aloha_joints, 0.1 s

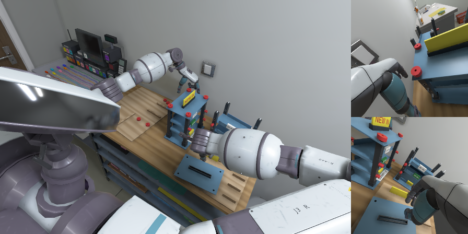R joints 126 48 -125 134 45 -74 108, 575 -158 150, -1 0 -100, 98 -21 -1, 15, tips 22 41 151, 33 76 153, 9 77 153. L joints 93 21 -56 46 88 -76 -51, 941 131 203, -1 1 -100, -37 93 1, 74, tips 21 6 153, 21 -121 155, 9 -55 92. Torso joints 513. Base. Camera 16 -265 890, 66 34 -67, 50 -86 5
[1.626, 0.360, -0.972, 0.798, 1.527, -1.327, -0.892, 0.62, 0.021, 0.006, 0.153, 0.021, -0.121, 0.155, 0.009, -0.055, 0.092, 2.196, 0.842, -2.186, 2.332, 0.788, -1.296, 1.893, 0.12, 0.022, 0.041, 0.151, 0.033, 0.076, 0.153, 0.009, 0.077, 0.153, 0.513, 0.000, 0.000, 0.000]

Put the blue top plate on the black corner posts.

[1.628, 0.360, -0.971, 0.797, 1.527, -1.328, -0.892, 0.62, 0.021, 0.006, 0.153, 0.021, -0.121, 0.155, 0.009, -0.055, 0.092, 2.111, 0.891, -2.174, 2.345, 0.669, -1.211, 1.770, 0.23, 0.021, 0.034, 0.153, 0.034, 0.082, 0.155, 0.009, 0.082, 0.154, 0.512, 0.000, 0.000, 0.000]
